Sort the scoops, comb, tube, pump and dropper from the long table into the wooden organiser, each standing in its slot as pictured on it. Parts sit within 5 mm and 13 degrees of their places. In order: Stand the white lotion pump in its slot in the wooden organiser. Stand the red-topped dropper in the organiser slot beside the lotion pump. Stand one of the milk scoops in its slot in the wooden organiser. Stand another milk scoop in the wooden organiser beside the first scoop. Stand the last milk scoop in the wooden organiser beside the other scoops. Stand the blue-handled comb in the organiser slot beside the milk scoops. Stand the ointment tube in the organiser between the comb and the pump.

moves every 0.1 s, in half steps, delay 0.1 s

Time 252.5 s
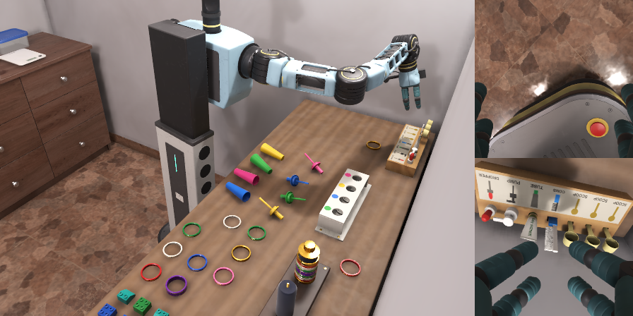C536 R660664563533594488534500594026t519479631i519521631m481521631r481479631e585626519 L448806649478597510595519524112t519566631i519434631m481434631r481566631e438684668

hold
hold
hold
hold
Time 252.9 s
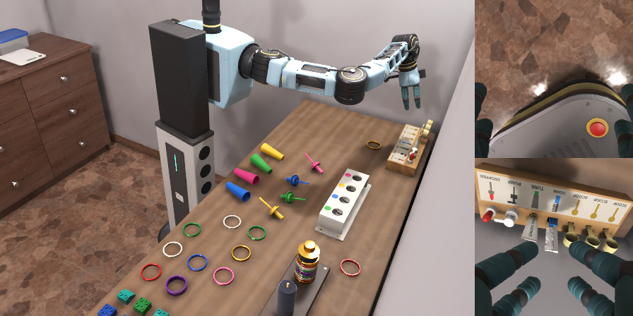C536 R660664563533594488534500594026t519479631i519521631m481521631r481479631e585626519 L448806649478597510595519524112t519566631i519434631m481434631r481566631e438684669

hold
hold
hold
hold
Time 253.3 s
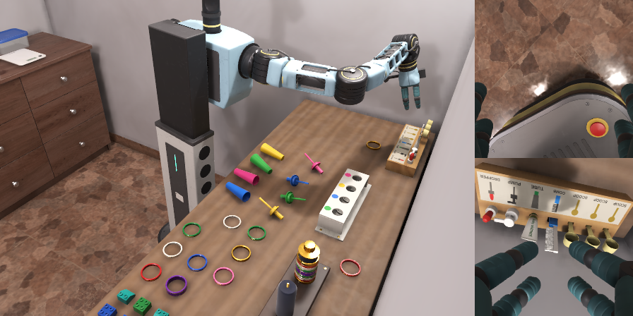C536 R660664563533594488534500594026t519479631i519521631m481521631r481479631e585626519 L448806649478597510595519524112t519566631i519434631m481434631r481566631e438684668

done
